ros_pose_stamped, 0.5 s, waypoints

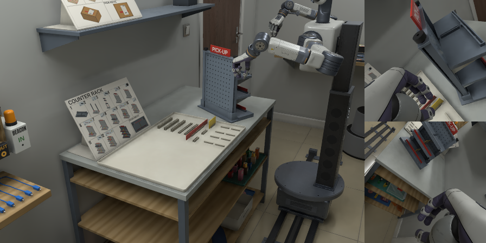R 426 -302 343, 20 -2 -98, 17 99 1, 13, tips 15 32 124, 23 61 125, 6 61 125, -10 40 66, -22 39 59. L 286 587 287, 5 -3 -100, -98 20 -5, 12, tips 15 -34 125, 24 -60 125, 6 -60 125, -10 -40 66, -21 -39 60. Base. Camera -392 2182 791, 50 -77 -40, -84 -54 -2
right_pose: {position: {x: 0.4259, y: -0.3025, z: 0.3425}, orientation: {x: 0.084, y: 0.991, z: -0.002, w: 0.101}}
right_gripper: {position: 0.0132}
right_thumb: {thumb_x: 0.0151, thumb_y: 0.0325, thumb_z: 0.1242}
right_index: {index_x: 0.0234, index_y: 0.0607, index_z: 0.1254}
right_middle: {middle_x: 0.0065, middle_y: 0.0606, middle_z: 0.1252}
right_ring: {ring_x: -0.0097, ring_y: 0.0401, ring_z: 0.0659}
right_little: {little_x: -0.0216, little_y: 0.0386, little_z: 0.0590}
left_pose: {position: {x: 0.2856, y: 0.5871, z: 0.2872}, orientation: {x: -0.630, y: 0.776, z: -0.028, w: 0.009}}
left_gripper: {position: 0.0117}
left_thumb: {thumb_x: 0.0146, thumb_y: -0.0335, thumb_z: 0.1247}
left_index: {index_x: 0.0237, index_y: -0.0601, index_z: 0.1251}
left_middle: {middle_x: 0.0063, middle_y: -0.0603, middle_z: 0.1247}
left_ring: {ring_x: -0.0098, ring_y: -0.0402, ring_z: 0.0659}
left_little: {little_x: -0.0213, little_y: -0.0393, little_z: 0.0596}
base: {forward: 0.0000, left: 0.0000, turn_left: 0.000}

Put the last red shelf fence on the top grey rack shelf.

right_pose: {position: {x: 0.4261, y: -0.3025, z: 0.3422}, orientation: {x: 0.084, y: 0.991, z: -0.003, w: 0.100}}
right_gripper: {position: 0.0134}
right_thumb: {thumb_x: 0.0153, thumb_y: 0.0326, thumb_z: 0.1243}
right_ring: {ring_x: -0.0097, ring_y: 0.0402, ring_z: 0.0653}
right_little: {little_x: -0.0214, little_y: 0.0384, little_z: 0.0588}
left_pose: {position: {x: 0.3905, y: 0.7028, z: 0.1669}, orientation: {x: -0.696, y: 0.718, z: -0.010, w: 0.006}}
left_gripper: {position: 0.0110}
left_thumb: {thumb_x: 0.0147, thumb_y: -0.0336, thumb_z: 0.1247}
left_index: {index_x: 0.0233, index_y: -0.0609, index_z: 0.1249}
left_middle: {middle_x: 0.0064, middle_y: -0.0605, middle_z: 0.1248}
left_ring: {ring_x: -0.0096, ring_y: -0.0403, ring_z: 0.0656}
left_little: {little_x: -0.0209, little_y: -0.0394, little_z: 0.0601}
